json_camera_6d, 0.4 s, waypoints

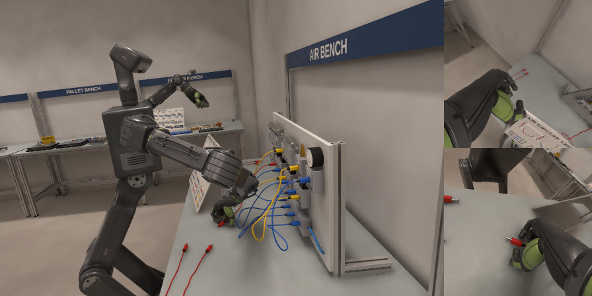R 2 309 1042, -1 99 14, -76 -10 64, 14, tips 18 26 105, 17 68 108, 6 43 74, -10 41 66, -21 39 59. L -96 -241 1538, 49 79 -38, -51 -9 -85, 14, tips 17 -27 106, 17 -67 108, 7 -44 74, -10 -41 65, -21 -39 60. Base. Camera 554, -11 -96 -25
{"right": {"position": [0.002, 0.309, 1.042], "rotation": [-0.650, 0.100, -0.753, -0.760, -0.104, 0.642], "gripper": 0.014, "thumb": [0.018, 0.026, 0.105], "index": [0.017, 0.068, 0.108], "middle": [0.006, 0.043, 0.074], "ring": [-0.010, 0.041, 0.066], "little": [-0.021, 0.039, 0.059]}, "left": {"position": [-0.096, -0.241, 1.538], "rotation": [0.704, -0.612, -0.362, -0.514, -0.087, -0.853], "gripper": 0.014, "thumb": [0.017, -0.027, 0.106], "index": [0.017, -0.067, 0.108], "middle": [0.007, -0.044, 0.074], "ring": [-0.010, -0.041, 0.065], "little": [-0.021, -0.039, 0.060]}, "base": [0.000, 0.000, 0.000]}

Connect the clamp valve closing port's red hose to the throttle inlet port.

{"right": {"position": [0.001, 0.311, 1.042], "rotation": [-0.647, 0.100, -0.756, -0.762, -0.112, 0.638], "gripper": 0.008, "thumb": [0.018, 0.030, 0.106], "index": [0.018, 0.063, 0.108], "middle": [0.006, 0.043, 0.075], "ring": [-0.010, 0.041, 0.066], "little": [-0.021, 0.039, 0.059]}, "left": {"position": [-0.097, -0.241, 1.538], "rotation": [0.706, -0.612, -0.356, -0.505, -0.082, -0.859], "gripper": 0.014, "thumb": [0.017, -0.027, 0.106], "index": [0.018, -0.068, 0.108], "middle": [0.007, -0.044, 0.074], "ring": [-0.010, -0.041, 0.065], "little": [-0.021, -0.039, 0.059]}, "base": [0.000, 0.000, 0.000]}
